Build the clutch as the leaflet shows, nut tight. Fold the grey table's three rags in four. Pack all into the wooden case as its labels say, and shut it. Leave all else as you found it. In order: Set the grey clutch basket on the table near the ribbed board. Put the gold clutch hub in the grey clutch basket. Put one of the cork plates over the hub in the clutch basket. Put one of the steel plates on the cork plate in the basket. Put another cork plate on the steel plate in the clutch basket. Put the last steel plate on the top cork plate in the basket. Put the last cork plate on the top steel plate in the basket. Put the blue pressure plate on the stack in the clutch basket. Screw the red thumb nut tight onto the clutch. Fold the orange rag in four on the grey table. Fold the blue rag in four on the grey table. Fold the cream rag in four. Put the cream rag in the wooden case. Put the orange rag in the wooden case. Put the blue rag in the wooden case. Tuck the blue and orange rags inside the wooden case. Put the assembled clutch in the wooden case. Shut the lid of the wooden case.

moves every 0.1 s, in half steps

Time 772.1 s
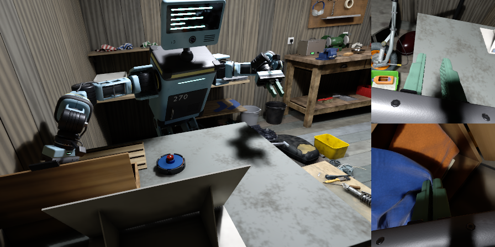C524 R383612392465585460476450417003e382564488 L593573469511547412401500487022e628569578

R486506479495496502500
R486504479494496499500
R487504477494496499500
R487506477495496502500
R489506478495498502500
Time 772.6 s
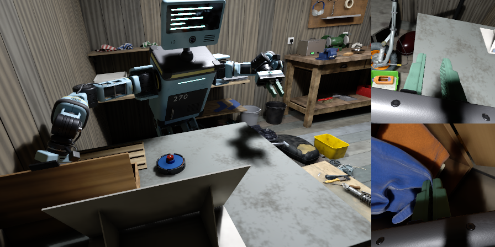C524 R379614386466582454479446419003e384565486 L593573469511547412401500487022e628569578

R493502487
R497500496
hold
hold
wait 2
R496506491500496500500
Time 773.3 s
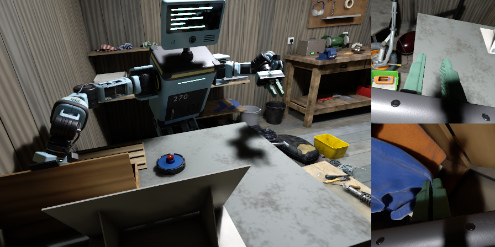C524 R378614384466582454479445419003e385566486 L593573469511547412401500487022e628569578

R492510482499494502500
R492512477499494502500
R494512478499494502500
R491512479499494502500
R491512479497494501500
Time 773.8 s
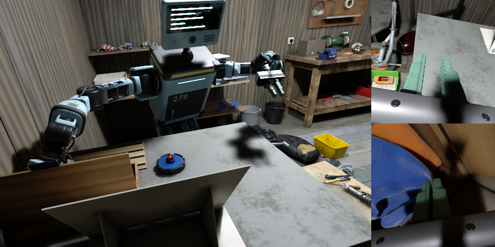C524 R376617379468581451484445418003e389567482 L593573469511547412401500487022e628569578

R492514482497494501500
R491514484497494501500
R493514485497494501500
R493516485499494502500
R493516483499492502500
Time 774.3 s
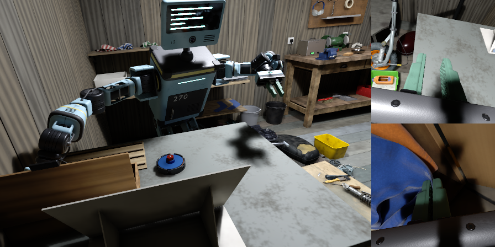C524 R374622374470580449489443418003e393570480 L593573469511547412401500487022e628569578

R493514485498494499500
R494508490498496499500
hold
R500500500
hold
hold
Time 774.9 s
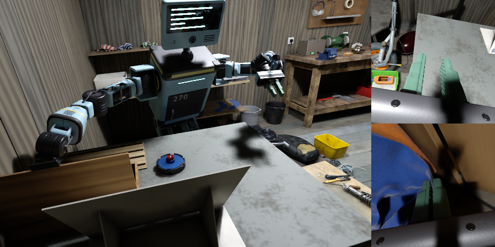C524 R373623373472580447491443419003e396571478 L593573469511547412401500487022e628569578

R500502500500500500515
hold
R499504502
hold
R499504502
